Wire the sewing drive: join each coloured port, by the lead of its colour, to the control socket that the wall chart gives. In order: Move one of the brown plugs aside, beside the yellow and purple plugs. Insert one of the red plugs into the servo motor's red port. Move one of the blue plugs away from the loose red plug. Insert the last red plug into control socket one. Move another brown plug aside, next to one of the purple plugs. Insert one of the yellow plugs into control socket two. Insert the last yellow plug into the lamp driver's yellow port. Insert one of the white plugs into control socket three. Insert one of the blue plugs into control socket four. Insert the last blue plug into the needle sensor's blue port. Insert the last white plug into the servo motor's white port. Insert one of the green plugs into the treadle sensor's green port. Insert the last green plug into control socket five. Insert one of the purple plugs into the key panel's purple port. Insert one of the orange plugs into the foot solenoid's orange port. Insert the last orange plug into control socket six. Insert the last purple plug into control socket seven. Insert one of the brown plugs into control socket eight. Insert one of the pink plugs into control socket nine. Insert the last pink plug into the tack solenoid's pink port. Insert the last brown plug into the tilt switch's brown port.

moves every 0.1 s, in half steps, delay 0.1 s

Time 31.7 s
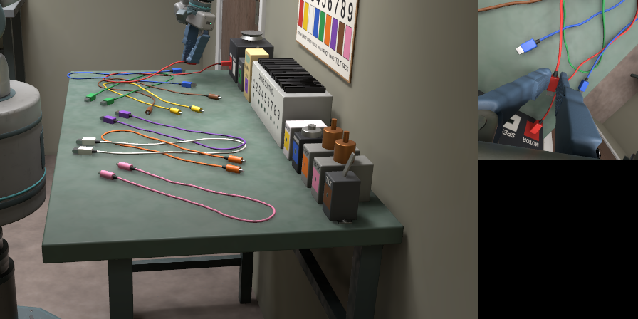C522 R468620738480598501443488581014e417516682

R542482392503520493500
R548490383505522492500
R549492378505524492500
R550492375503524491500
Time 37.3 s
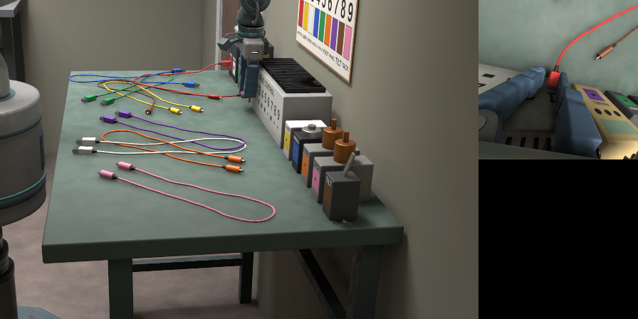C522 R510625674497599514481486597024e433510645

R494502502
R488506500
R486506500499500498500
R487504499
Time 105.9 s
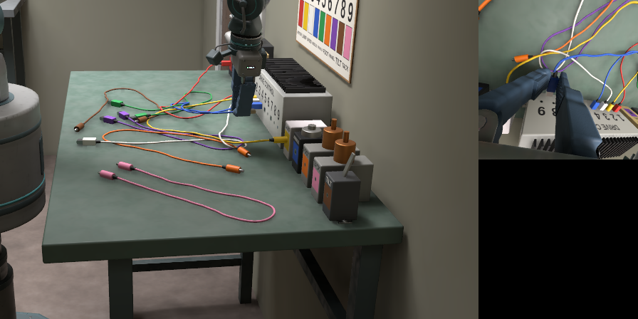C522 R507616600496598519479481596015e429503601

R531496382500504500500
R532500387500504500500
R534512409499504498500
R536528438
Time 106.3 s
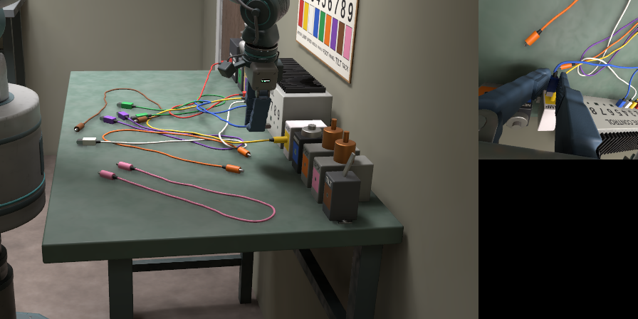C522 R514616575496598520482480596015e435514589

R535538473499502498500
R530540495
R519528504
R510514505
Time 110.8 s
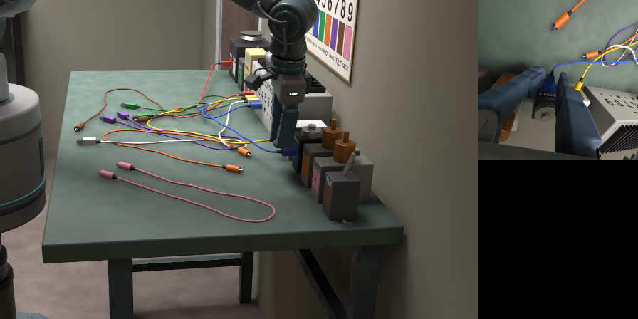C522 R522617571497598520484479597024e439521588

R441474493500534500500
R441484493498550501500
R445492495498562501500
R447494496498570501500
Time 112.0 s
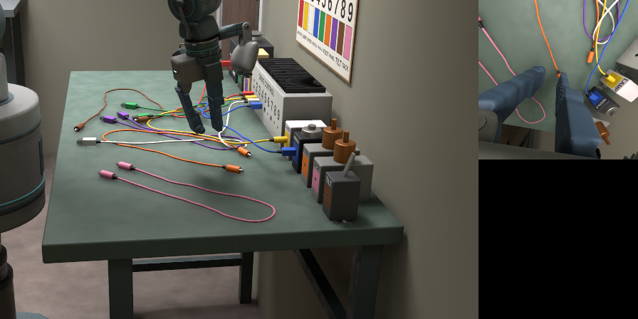C522 R490613567516598506594483531024e411490593

R446496494499574503500
R447496496499574503500
R446496497499574503500
R446496497501574502500
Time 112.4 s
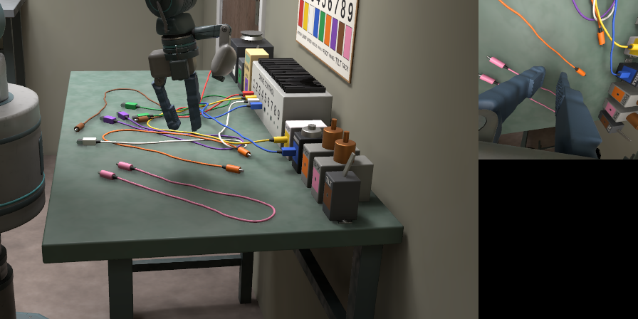C522 R479613566515599497596484478024e404485596

R446496494501576502500
R445498495502576503500
R446496497502574503500
R446496497501574502500
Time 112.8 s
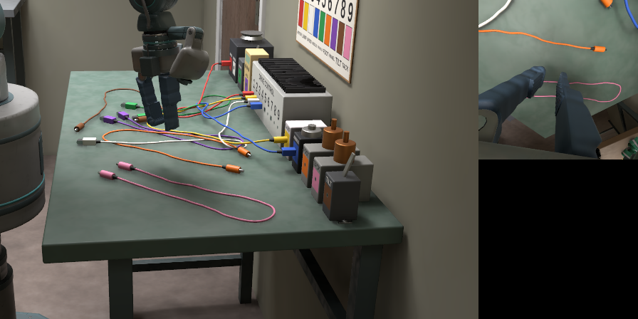C522 R468613565511599491571486431024e399482598

R445496495501576502500
R446498497502574503500
R447496499502572503500
R451496498501566502500
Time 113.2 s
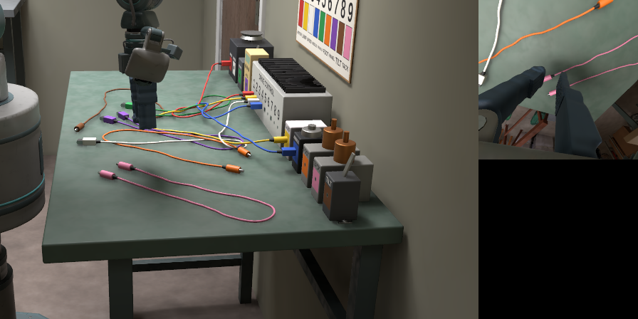C522 R457612564504599488526488404024e394480600

R461498499500550500500
R476498499500532500500
R487498501501516502500
hold
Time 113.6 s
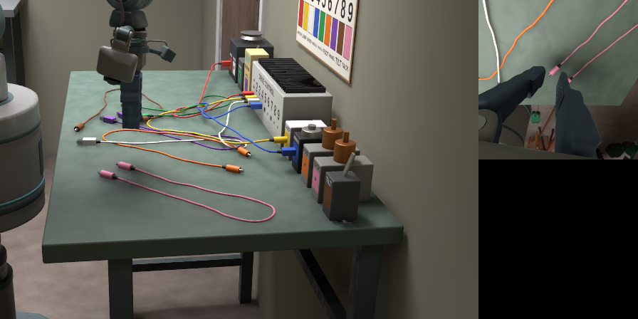C522 R452612564500599488500488401024e392479600

hold
hold
R497496499 B498508500
B495522500
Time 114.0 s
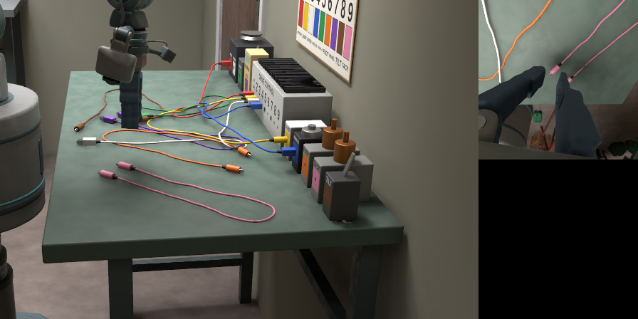C522 R452612564500599488500488401024e392479600

B491537500
B488548500
B487556500
B486558500
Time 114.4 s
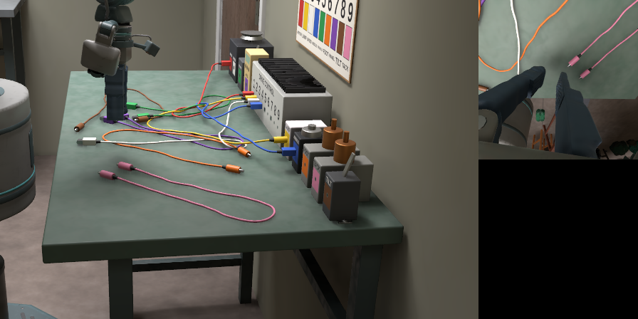C522 R441612577500599488500488401024e383479611

R500500500 B487555500
B489546500
B492534500
B495519500
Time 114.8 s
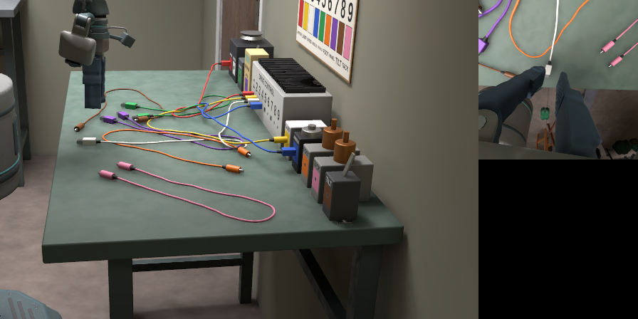C522 R426612595500599488500488401024e367479631

hold
hold
hold
hold
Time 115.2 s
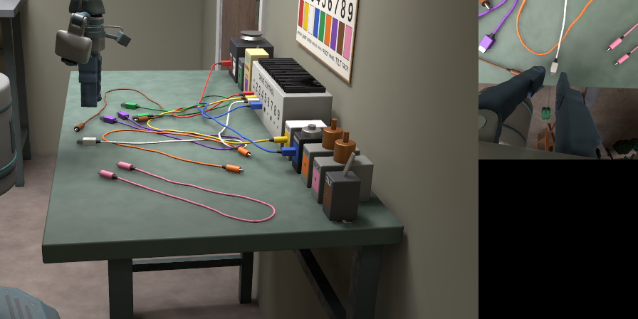C522 R426612596500599488500488401024e366479632

hold
R497496502
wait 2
R497510499
R501526497500498500500
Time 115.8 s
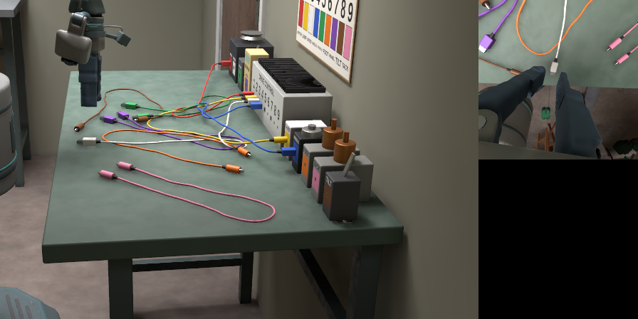C522 R426612596500599488500488401024e367479632

R503550493500496500500
R503566493499494498500
R502568492
R501560494499496498500
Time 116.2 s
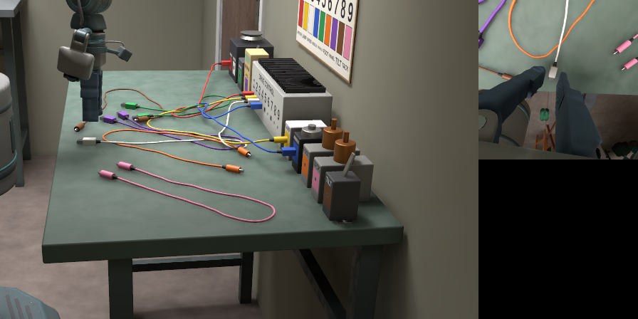C522 R426622595500599488502488401024e373483629

R501544497
R498530501
R497516502
R497510502
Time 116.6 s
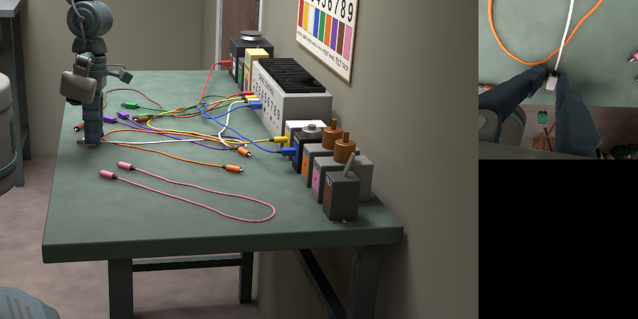C522 R427633594501599488504488401024e381488625

hold
hold
R498500501500500500476
hold
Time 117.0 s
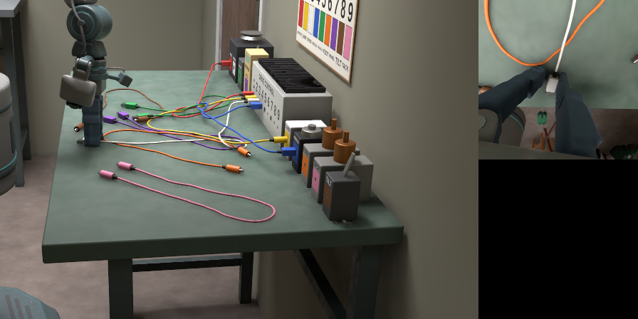C522 R427634594501599488504488401024e382488624

hold
hold
hold
hold
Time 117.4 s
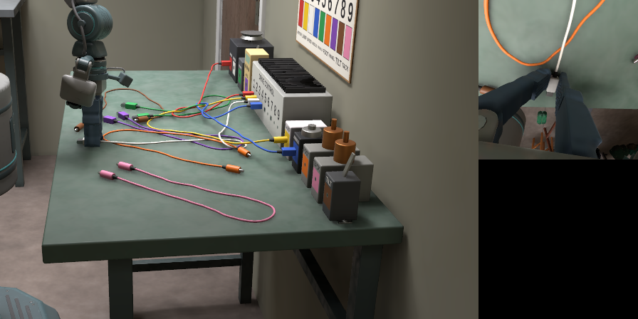C522 R427634594500599488504488401015e382489624

R498488501
R499472503
R499448506500498500500
R501434513500492500500
R510438534500478500500
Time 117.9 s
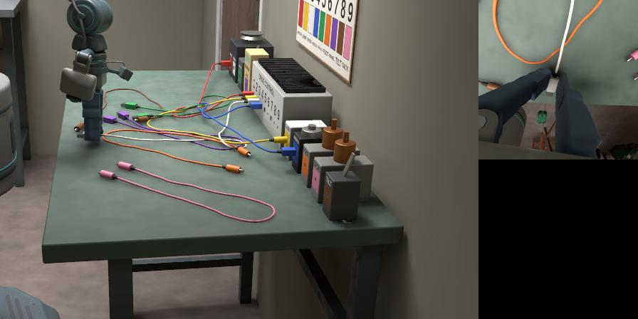C522 R427627595501599488505488401015e375484628

R522454560500462500500
R533474588500446500500
R541486607500434500500
R543494615503428501500
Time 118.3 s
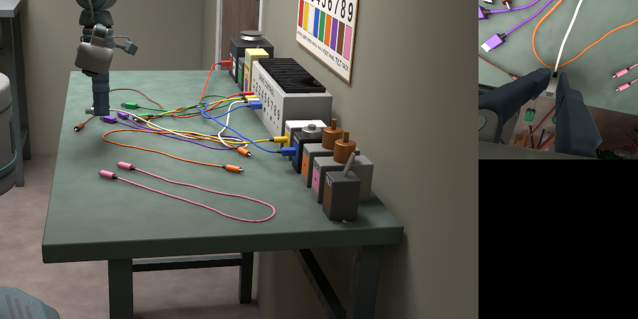C522 R433619609504599488535487407015e372481637

R543496615503426501500
R545496614502426499500
R544494617502426499500
R544494617502426499500
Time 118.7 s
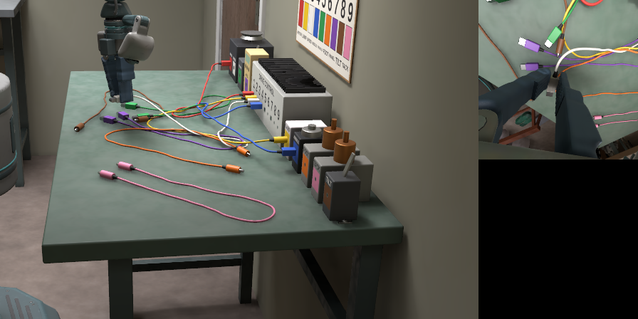C522 R442618633509599491578487438015e375481646

R544496617502426499500
R544496617502424499500
R544494617503424501500
R543494618503426501500
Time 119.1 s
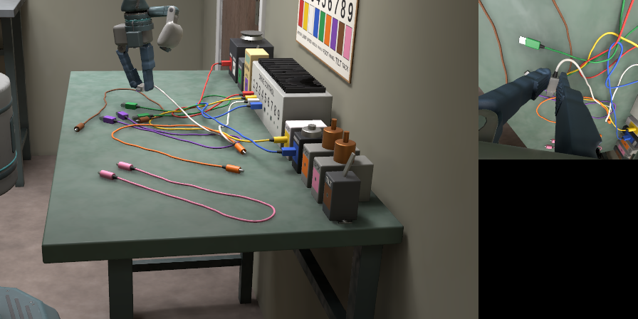C522 R452618657512599496598488488015e380484655

R543494618502426499500
R543494618502426499500
R544494617502426499500
R544494617502426499500
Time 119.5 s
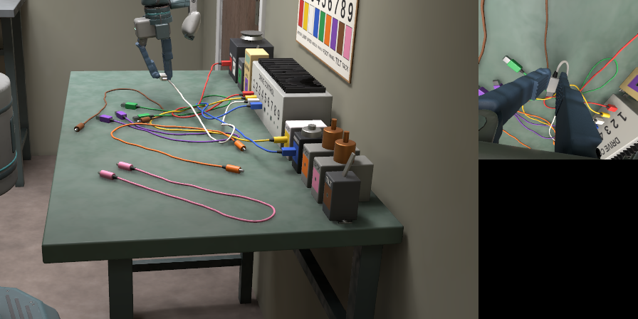C522 R461617682511599503591488540015e386489664

R544496617503426501500
R544496617503426501500
R543496615502426499500
R543494615502426499500
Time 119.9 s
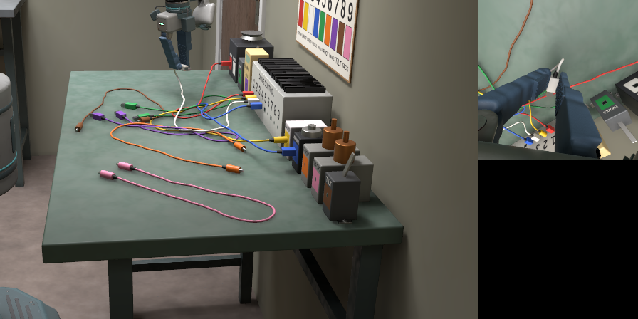C522 R470616706507599508557489581015e393497675

R542494613502426499500
R542496613503428498500
R542498606503432498500
R543512589502444499500
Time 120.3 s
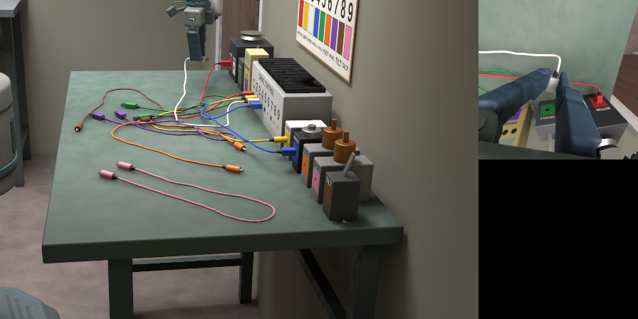C522 R479616730502599511508489599015e402511686

R543528567502458499500
R539540539502478499500
R532540517502492499500
R520528506
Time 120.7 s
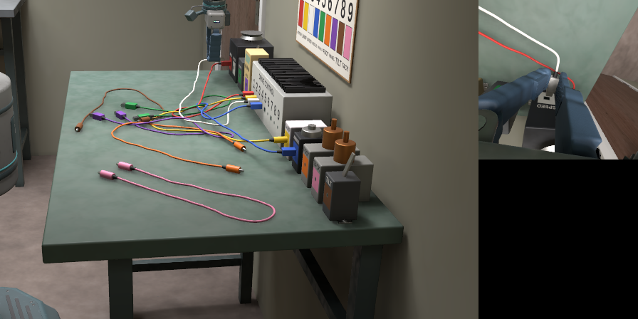C522 R488622743499599511483489598015e410526693

R511514502
hold
R499500498
hold
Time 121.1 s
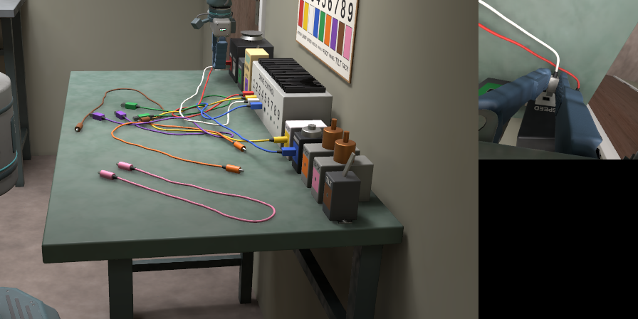C522 R490625743499599512482488598015e411529693

hold
hold
hold
R498498497
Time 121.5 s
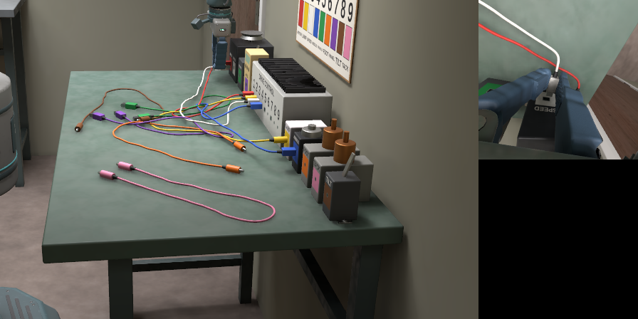C522 R490626743499599512482488598015e411529693

hold
hold
hold
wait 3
R502498499506498501500
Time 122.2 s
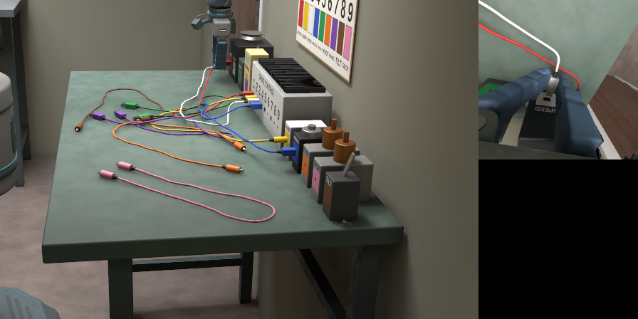C522 R490626743499599512482488598015e411529693

R506498498508498502500
R508498497507498503500
R506496498
R507496500
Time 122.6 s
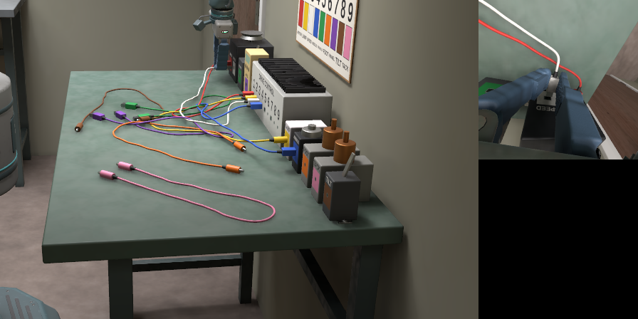C522 R492626743498599516481484597015e413531692

R510498501
R513498501
R513498501
R516496502
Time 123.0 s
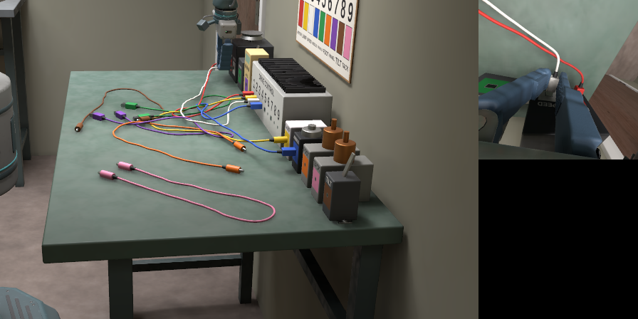C522 R494626743497599516481484597015e414535692

R519496504501500497500
R521496503
R525496505
R524496504
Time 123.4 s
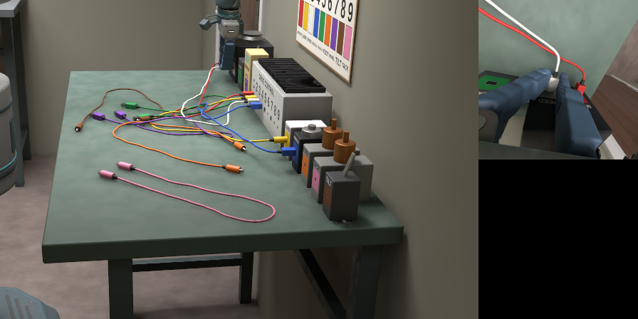C522 R495626744496599515482485597015e416540693

R518496502
R506498501
R494498499
R492498498
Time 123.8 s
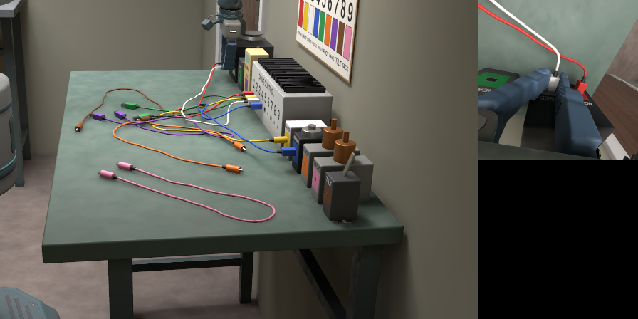C522 R497626744497599515482484597015e415538693

hold
hold
R493498497500500500510
hold
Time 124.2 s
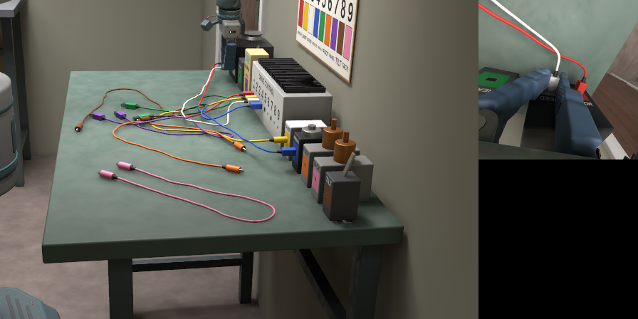C522 R497626744498599516481484597015e415536693

hold
hold
R496494498
R493486497
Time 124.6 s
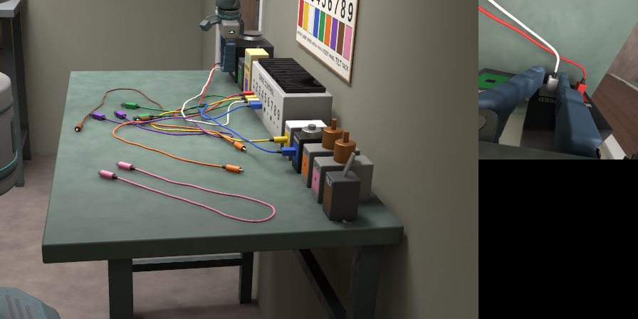C522 R496626744498599516481484597025e415536692

R489472498
R484458498
R478452495
R464454488500494500500
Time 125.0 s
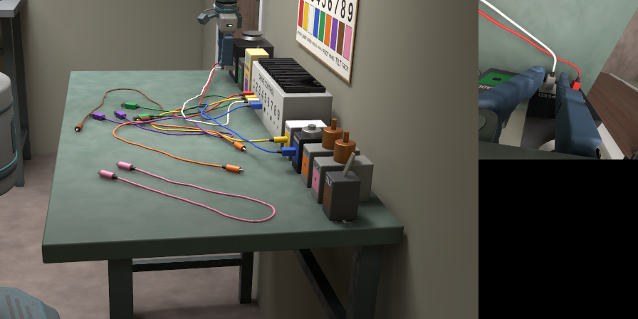C522 R493619743498599516481484597025e412529692

R450462478500484500500
R444474462500468500500
R446484449498450501500
R449494440498436501500
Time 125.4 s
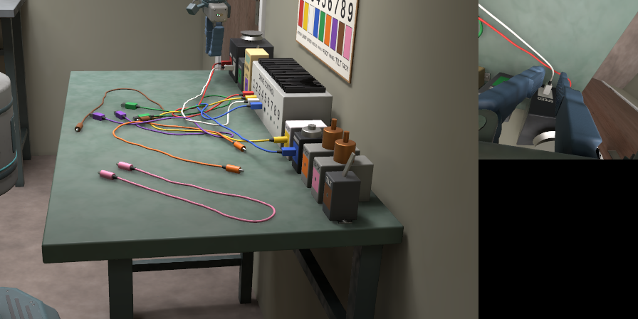C522 R483613736495599515460484591025e405516687

R453496435498428501500
R455496431498426501500
R455496431498426501500
R455496434497426499500
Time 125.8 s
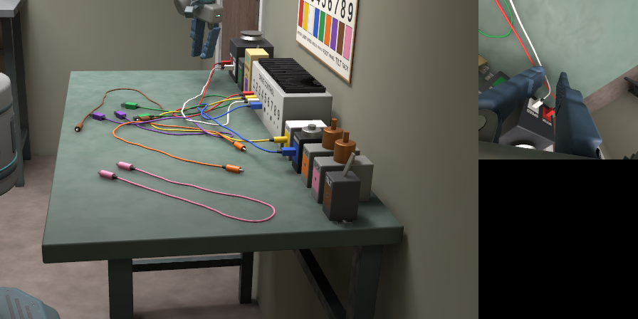C522 R474613723489599510420485558025e402508681

R455496434497426499500
R455496431497426499500
R457498433497426499500
R457496433497426499500
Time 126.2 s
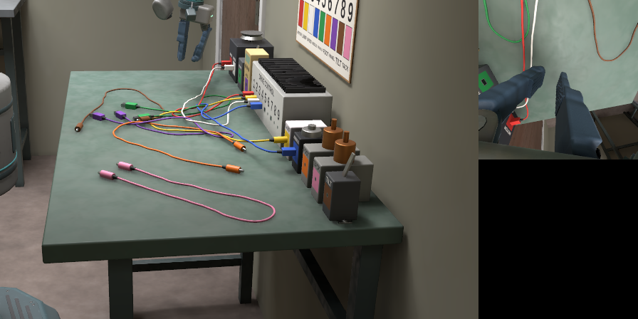C522 R465613709486599502401486509025e397500677

R457496433498426501500
R458496432500426500500
R458498432500426500500
R457496433499426498500
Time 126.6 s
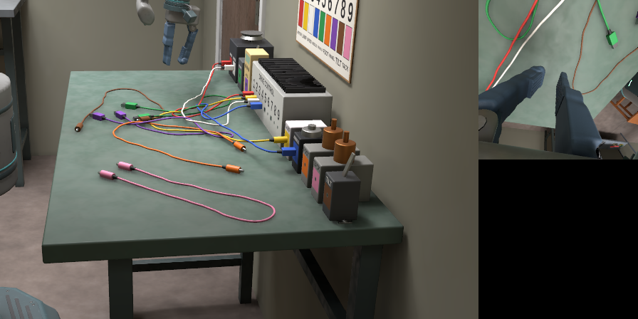C522 R456613694488599495411487457025e390494671

R458496435499426498500
R458496435499426498500
R459496433497426499500
R458496435497426499500
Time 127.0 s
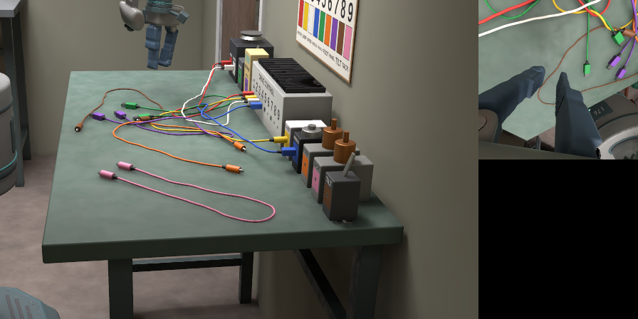C522 R448612680493599490446488417025e382487666

R459496436500426500500
R460496438500430500500
R463496443500436500500
R472498456500450500500
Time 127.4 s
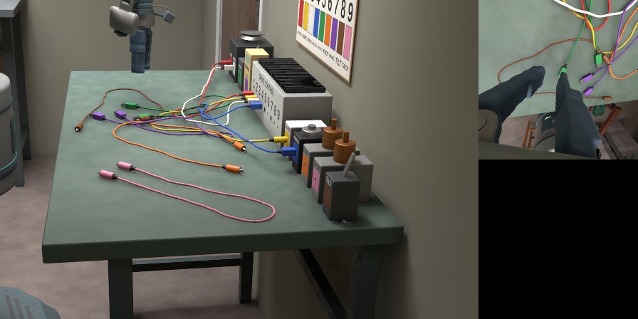C522 R440612667499599488493488401025e374481660

R482498471500468500500
R490498488497484499500
hold
hold
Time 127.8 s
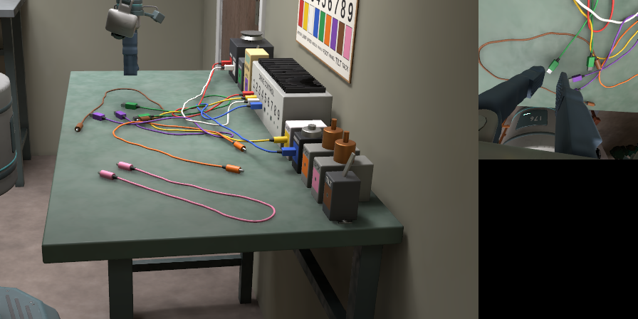C522 R438612664501599488509488401025e371480658

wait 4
R498498501
hold
hold
hold
R499510498500508500500
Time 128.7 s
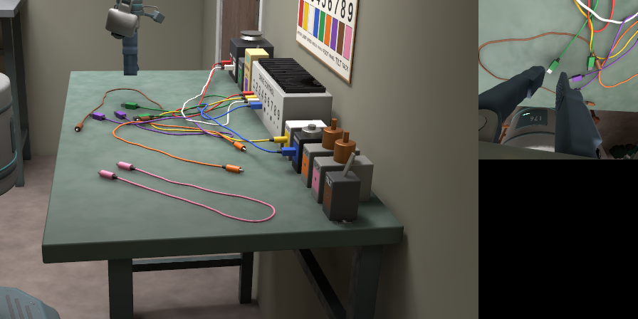C522 R438612664501599488508488401025e371480658

R500526496500518500500
R503550493500534500500
R503566491502544499500
R503570491502540499500
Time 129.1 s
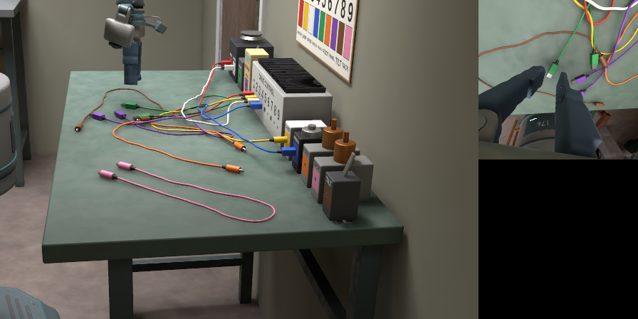C522 R438622663498599488487488402025e380484659

R502562492500532500500
R501546497500518500500
R498532501
R498516501
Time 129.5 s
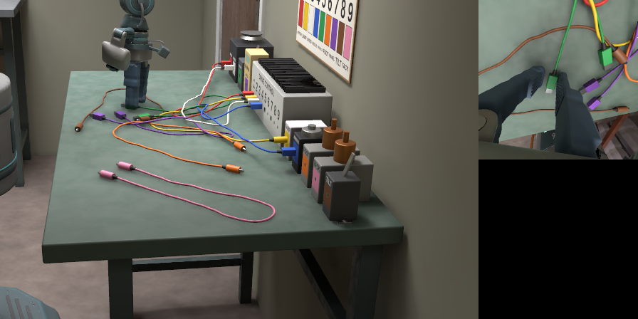C522 R439633662496599489472488405025e388490660

R497508502
hold
R498502501500500500475
hold
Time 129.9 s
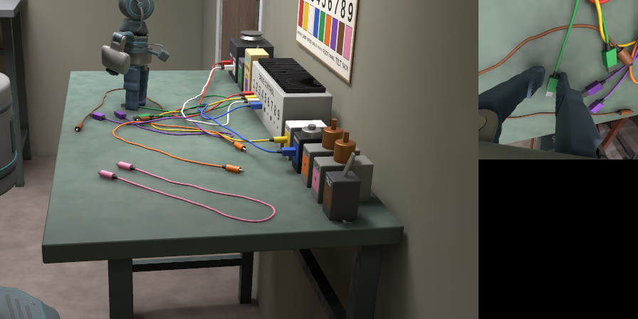C522 R439634662496599488472488405025e389490660

hold
hold
hold
hold
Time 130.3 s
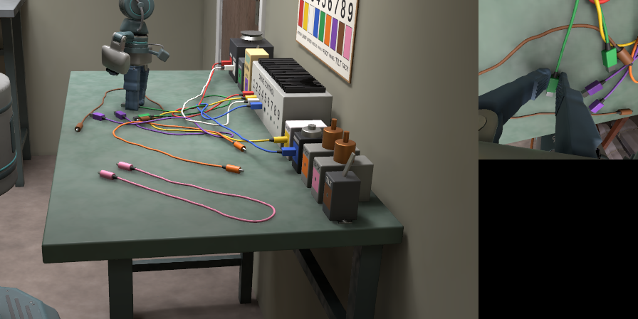C522 R439634662496599488472488405015e389490660

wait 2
R498490501
R498474501
R499450503500502500500
R500434504500506500500
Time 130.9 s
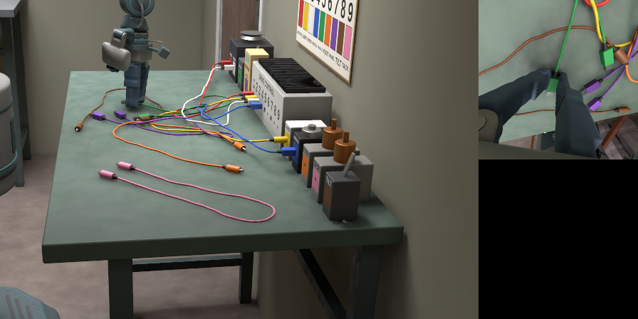C522 R439629662496599489471488405015e386488660

R510438515500520500500
R520452527500536500500
R533472540500554500500
R539486549500566500500
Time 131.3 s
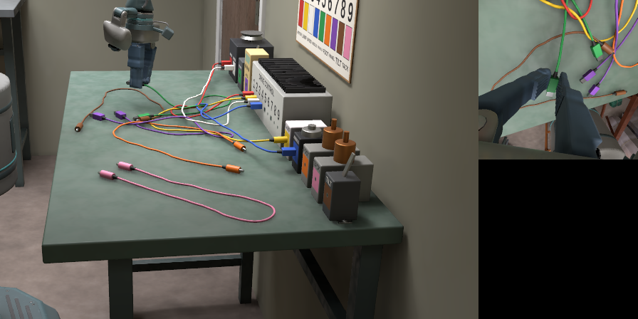C522 R443619667494599490449488415015e382486661

R541494552501570502500
R542494554500572500500
R544494553500572500500
R544494553502572499500
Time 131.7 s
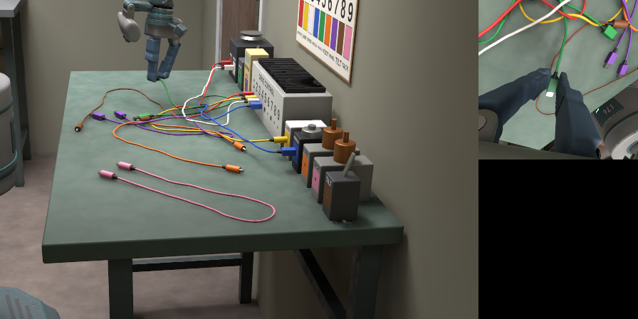C522 R451618677489599493417487446015e388490664

R544492553502572499500
R544492553502574499500
R544494553500574500500
R544494553500572500500
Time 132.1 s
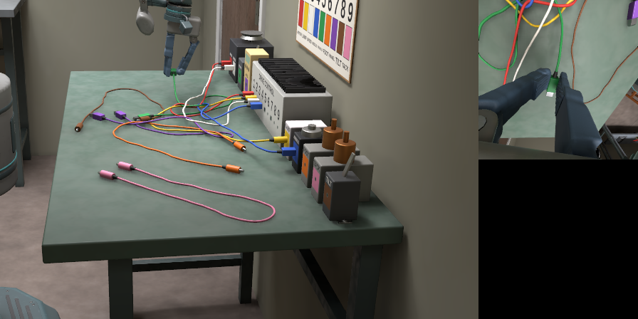C522 R462617689487599500401487503015e396497668

R543494556502572499500
R545492554502572499500
R544494553502572499500
R545494554502572499500
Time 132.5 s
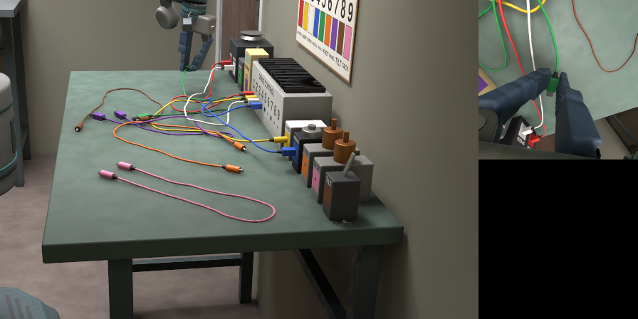C522 R471616699488599506412487546015e400502671

R545494554502574499500
R545492552502574499500
R544494550502572499500
R544498550502566499500
